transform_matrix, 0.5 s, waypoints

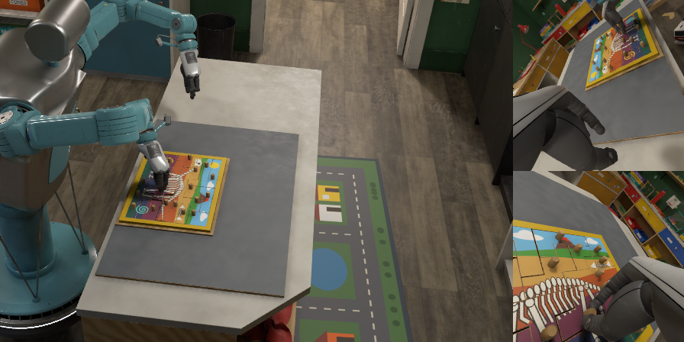R 488 -107 41, 0 0 -100, 56 -83 0, 2, tips 15 33 124, 16 56 125, 7 44 69. L 500 312 108, 0 0 -100, -50 86 0, 13, tips 15 -27 125, 15 -66 126, 6 -43 74. Base. Camera 842 -1584 1271, -4 79 -61, 99 10 6
right matrix: 0.830 0.558 -0.004 0.488 0.558 -0.830 0.003 -0.107 -0.001 -0.004 -1.000 0.041; gripper: 0.002; thumb: 0.015 0.033 0.124; index: 0.016 0.056 0.125; middle: 0.007 0.044 0.069
left matrix: -0.865 -0.503 0.003 0.500 -0.503 0.865 -0.001 0.312 -0.002 -0.003 -1.000 0.108; gripper: 0.013; thumb: 0.015 -0.027 0.125; index: 0.015 -0.066 0.126; middle: 0.006 -0.043 0.074
base: 0.000 0.000 0.000

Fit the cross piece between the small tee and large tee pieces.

right matrix: 0.830 0.558 -0.004 0.488 0.558 -0.830 0.002 -0.108 -0.002 -0.004 -1.000 0.038; gripper: 0.001; thumb: 0.016 0.035 0.124; index: 0.016 0.055 0.125; middle: 0.007 0.044 0.068
left matrix: -0.865 -0.503 0.003 0.500 -0.503 0.865 -0.001 0.312 -0.002 -0.002 -1.000 0.107; thumb: 0.015 -0.026 0.125
